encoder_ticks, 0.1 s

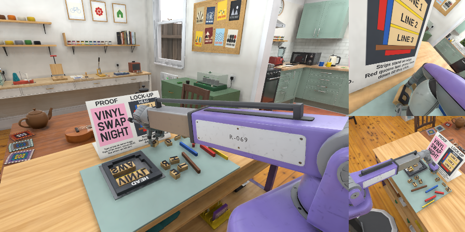R joints -17 79 208 -37 -69 81, 776 115 49, 0 0 -100, 60 -80 0, 19, tips 15 17 121, 15 70 123, 7 32 77, -8 29 69, -16 30 60. Torso joints 708. Base. Camera -33 394 550, 83 -41 -38, -43 -90 1
1858,2941,208,1624,1266,2966,19,15,17,121,15,70,123,7,32,77,-8,29,69,-16,30,60,708,0,0,2048

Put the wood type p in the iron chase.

1838,2957,166,1651,1332,2837,4,15,23,121,16,65,122,7,32,75,-8,28,66,-16,31,61,708,0,0,2048
